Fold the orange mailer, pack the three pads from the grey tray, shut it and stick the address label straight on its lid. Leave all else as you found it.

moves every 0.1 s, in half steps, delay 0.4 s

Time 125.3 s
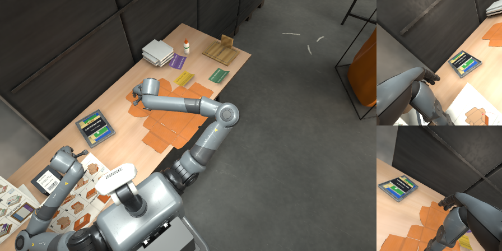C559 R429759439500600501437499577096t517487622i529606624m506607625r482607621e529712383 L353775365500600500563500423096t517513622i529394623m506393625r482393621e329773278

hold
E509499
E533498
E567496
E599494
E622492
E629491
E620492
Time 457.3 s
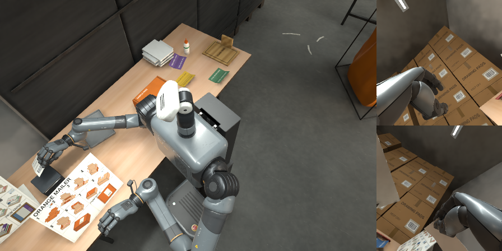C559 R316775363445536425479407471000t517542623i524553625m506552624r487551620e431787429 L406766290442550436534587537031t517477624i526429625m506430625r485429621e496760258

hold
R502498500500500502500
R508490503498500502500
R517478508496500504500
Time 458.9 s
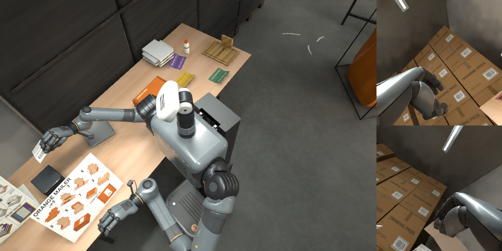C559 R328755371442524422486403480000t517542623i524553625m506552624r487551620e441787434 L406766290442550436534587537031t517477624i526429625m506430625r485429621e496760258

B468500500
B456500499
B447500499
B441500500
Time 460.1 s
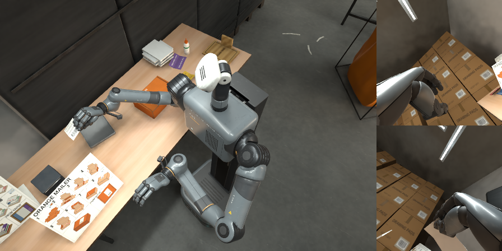C559 R362755401442524422486403481000t517542623i524553625m506552624r487551620e474787464 L440766321441550436534587537031t517477624i526429625m506430625r485429621e530760288

B500500496
B501500488
B500500479
B500500471
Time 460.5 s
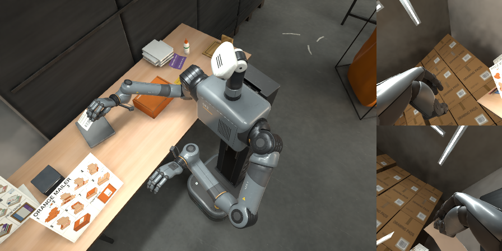C559 R374755412442524422486403481000t517542623i524553625m506552624r487551620e486787474 L452766331441550436534587537031t517477624i526429625m506430625r485429621e541760298

R505496508 B500500464
Rt505525488i498481491r500497499 L500500504 B500500457
R498502500 B500500451
R498502500 B500500446
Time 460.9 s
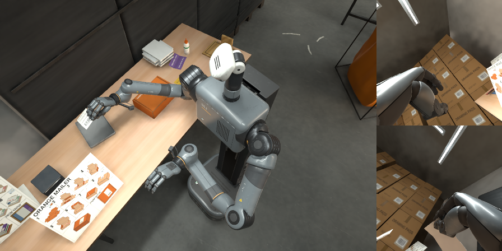C559 R372756413440524424485403481000t517542623i524553625m506552624r487551620e488787476 L449767332440550438535586537031t517477624i526429625m506430625r485429621e538760298

B500500440
B500500435
B500500430
R500500502 L500498502 B500500426
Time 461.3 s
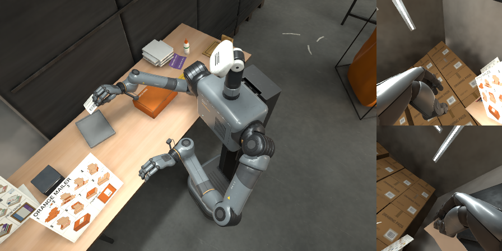C559 R375755437431524432483403483000t517542623i524553625m506552624r487551621e496787482 L440766346432550446539587531031t517477624i526429625m506430625r485429621e523760300

B500500422
B500500419
B500500417
R503498501 B500500415
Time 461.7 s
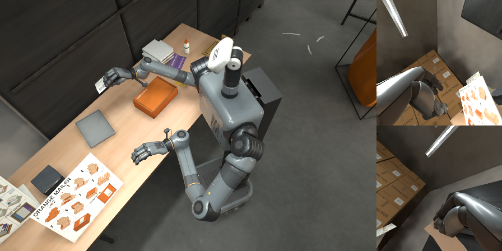C559 R383755469419524447480403486000t517542623i524553625m506552624r487551621e511787490 L429766367423550460544587523031t517477624i526429625m506430625r485429621e503760306

B500500414
L500500500 B500500415
B500500416
B500500418
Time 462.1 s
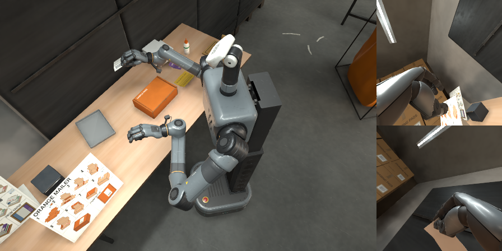C559 R402755505409524467477403492000t517542623i524553625m506552624r487551621e531787495 L422766395416550479549586512031t517477624i526429625m506430625r485429621e479760318

B500500419
B500500422
B500500426
B500500430
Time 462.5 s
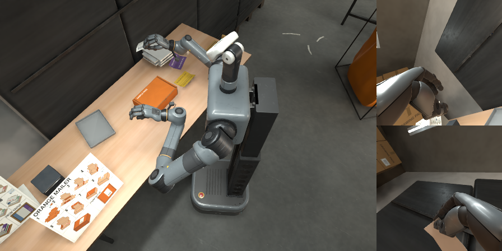C559 R426755535404524488476403497000t517542623i524553625m506552624r487551621e553787495 L422766423414550498550587501031t517477624i526429625m506430625r485429621e458760337

B500500435
R498500499 B500500440
B500500447
L499500497 B500500453
